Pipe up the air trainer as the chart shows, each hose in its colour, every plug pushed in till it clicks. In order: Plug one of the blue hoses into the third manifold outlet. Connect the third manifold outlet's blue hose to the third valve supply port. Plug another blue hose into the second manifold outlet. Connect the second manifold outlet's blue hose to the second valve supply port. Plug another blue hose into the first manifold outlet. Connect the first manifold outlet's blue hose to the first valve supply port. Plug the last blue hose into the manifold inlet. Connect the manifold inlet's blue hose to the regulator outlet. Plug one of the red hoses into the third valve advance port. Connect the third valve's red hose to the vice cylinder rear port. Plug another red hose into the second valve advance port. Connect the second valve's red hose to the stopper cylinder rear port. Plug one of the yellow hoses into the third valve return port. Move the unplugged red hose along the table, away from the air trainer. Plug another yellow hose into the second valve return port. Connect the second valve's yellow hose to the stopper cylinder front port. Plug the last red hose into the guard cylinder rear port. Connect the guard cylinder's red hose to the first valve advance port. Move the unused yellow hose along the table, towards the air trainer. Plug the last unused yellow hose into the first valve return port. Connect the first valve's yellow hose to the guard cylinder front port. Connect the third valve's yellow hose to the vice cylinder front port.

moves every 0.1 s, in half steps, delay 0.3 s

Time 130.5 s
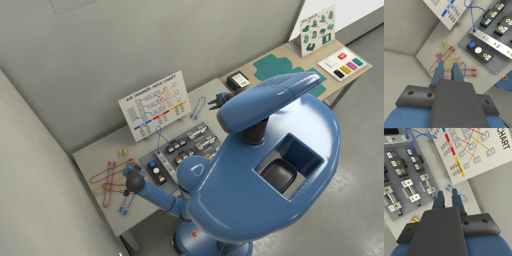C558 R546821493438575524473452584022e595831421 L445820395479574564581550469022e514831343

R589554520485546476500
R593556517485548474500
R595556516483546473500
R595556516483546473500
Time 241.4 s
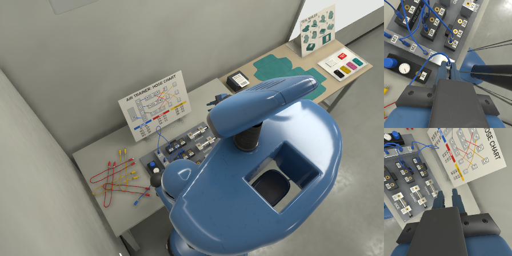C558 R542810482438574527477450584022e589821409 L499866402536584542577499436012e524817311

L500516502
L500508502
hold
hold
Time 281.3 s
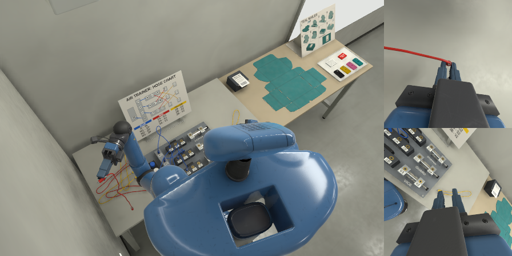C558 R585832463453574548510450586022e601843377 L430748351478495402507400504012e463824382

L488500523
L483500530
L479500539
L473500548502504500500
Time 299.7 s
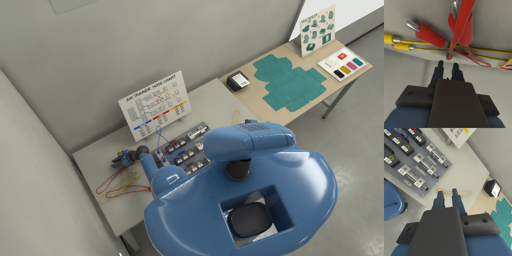C558 R585832463453574548510450586022e601843377 L402886428417556492510500400024e485839363

L500510500
L500510500
L502508500
hold
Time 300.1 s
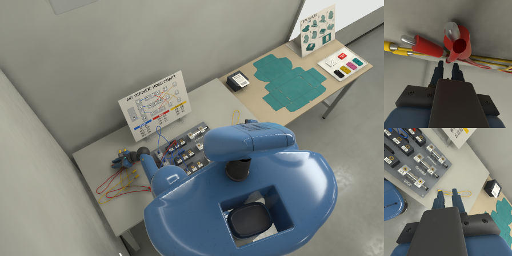C558 R585832463453574548510450586022e601843377 L402889429417555492509500400024e485839363

L500500500
L500500500500500500476
hold
hold
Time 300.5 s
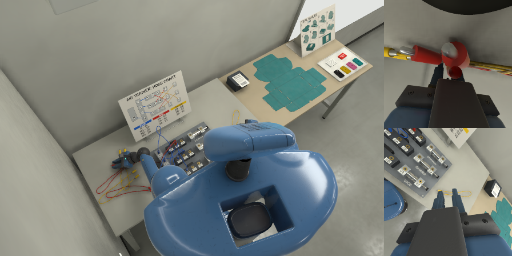C558 R585832463453574548510450586022e601843377 L402890429417555492509500400024e485839363

hold
hold
hold
hold
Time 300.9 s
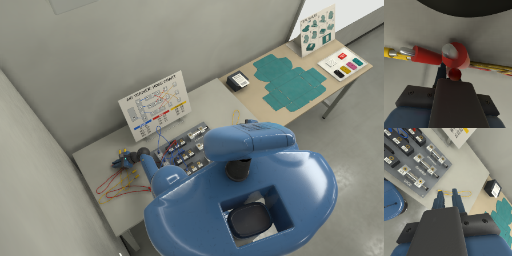C558 R585832463453574548510450586022e601843377 L402890429417555492509500400012e485839364

hold
L500486500
L500472502
L502454502504498499500
L503438504509494496500
L505432507534484485500
L510430508558476475500
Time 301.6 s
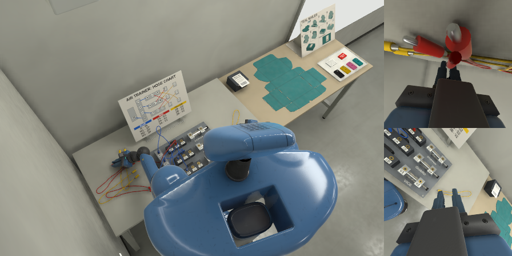C558 R585832463453574548510450586022e601843377 L402887429417555492509500400012e485839363

L512426510565474469500
L515422513563476468500
L518414517559478466500
L522406518556480465500
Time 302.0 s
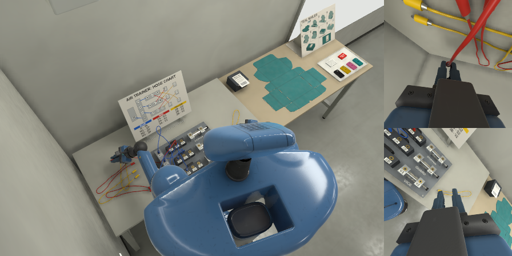C558 R585832463453574548510450586022e601843377 L403873430424565499521523405012e485839360

L529392523556482463500
L534382528556488463500
L539372533558496464500
L543364534559502468500
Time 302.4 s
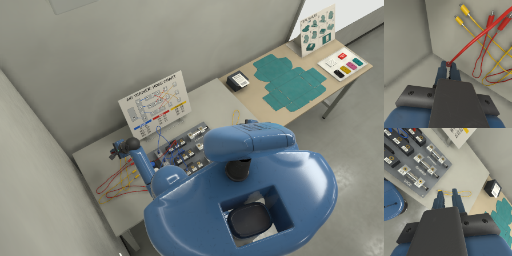C558 R585832463453574548510450586022e601843377 L407854434441578521546554429012e483839360

L550360535559508470500
L556362538558514473500
L570366537554520473500
L584372535548526473500
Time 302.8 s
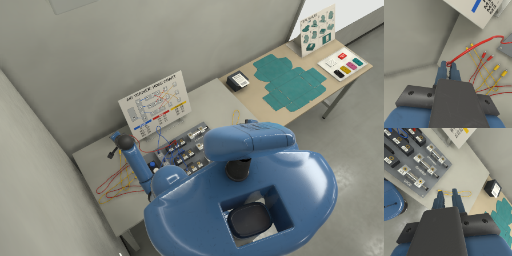C558 R585832463453574548510450586022e601843377 L416826440461575553565564458012e476837364

L602386531539534468500
L617400528532540465500
L633418523523544463500
L644438517515546460500
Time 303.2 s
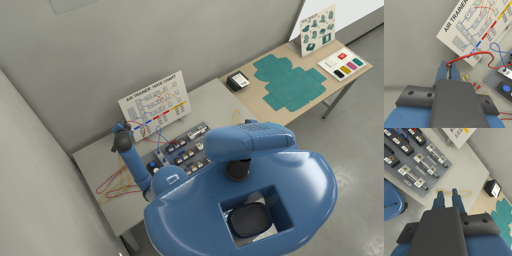C558 R585832463453574548510450586022e601843377 L432796448484553583573563474012e469833368

L649458512507546462500
L653474509499542464500
L654488505489536465500
L653500503484532468500
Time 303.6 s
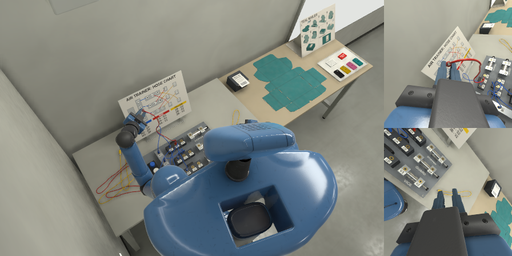C558 R585832463453574548510450586022e601843377 L460778452524536590578547460012e467830374

L651514500478530470500
L648528496470528471500
L641548493462522473500
L632566489455516476500
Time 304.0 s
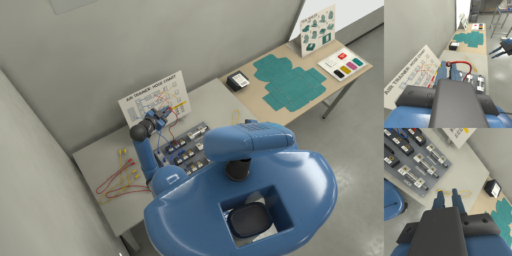C558 R585832463453574548510450586022e601843377 L494775453556531577573525437012e476830380

L615588482450508481500
L596608480447500488500
L573626476449488498500
L550638474451478507500
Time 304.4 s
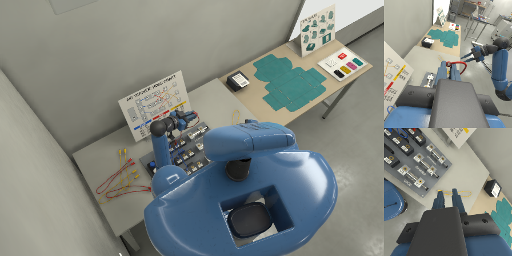C558 R585832463453574548510450586022e601843377 L525785451574536557563491423012e489833379

L534646473452470517500
L523648473456466527500
L515646475466464535500
L510640480478462543500
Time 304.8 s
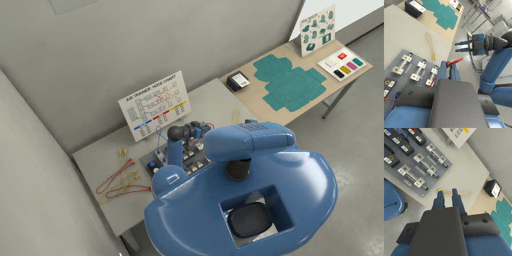C558 R585832463453574548510450586022e601843377 L542811446572553545568462438012e498839365

L503628485494464552500
L498614490508470553500
L497594494511482539500
L497578496510494520500
